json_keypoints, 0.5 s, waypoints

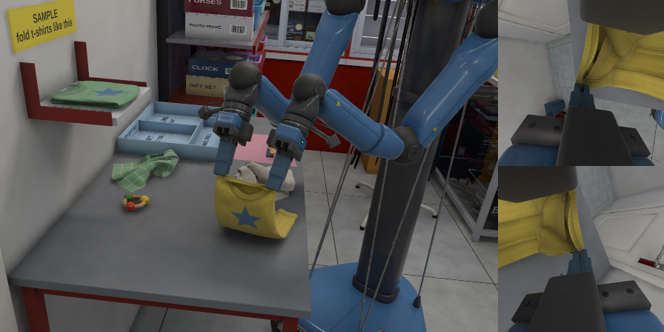R 664 -115 1004, 54 26 -80, 76 25 59, 3. L 624 4 1003, 59 13 -80, -76 -25 -60, 4. Base. Camera 1290 507 1443, -68 -59 -43, -68 73 7
{"right": {"points": [599.8, -146.2, 1100.6, 655.7, -118.3, 997.4, 673.1, -112.5, 1011.0]}, "left": {"points": [554.2, -11.4, 1099.3, 615.5, 1.0, 996.2, 633.5, 7.0, 1010.4]}, "base": [0.0, 0.0, 0.000]}

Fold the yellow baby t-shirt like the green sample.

{"right": {"points": [612.2, -141.3, 1114.7, 671.3, -112.6, 1013.8, 687.0, -107.3, 1026.6]}, "left": {"points": [567.0, -7.0, 1114.1, 631.5, 6.0, 1013.2, 647.3, 11.3, 1026.2]}, "base": [-0.1, -0.1, 0.000]}
